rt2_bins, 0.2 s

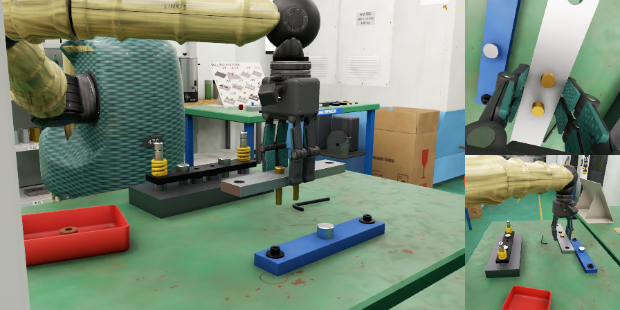R 820 -61 952, 0 -1 -100, -100 -8 0, 46. Base. Camera 1379 -571 1125, -80 57 -19, 58 81 0

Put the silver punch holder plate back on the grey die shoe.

0 106 127 146 128 128 128 173 128 128 128
